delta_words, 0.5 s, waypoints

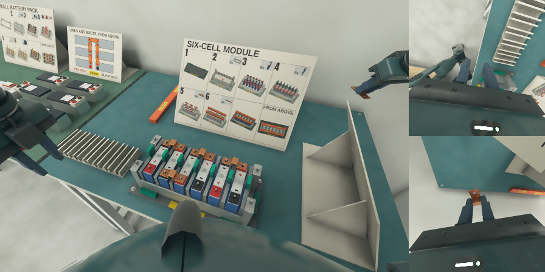R 476 300 467, -3 86 50, -100 1 -8, 19. L -324 313 216, 1 100 0, 35 0 94, 29. Base. Head -5 47. Camera 492, 0 73 68, 100 0 0

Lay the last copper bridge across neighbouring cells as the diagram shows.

R left 75 up 69 near 38 ccw 36 close 19 L right 0 B500500500
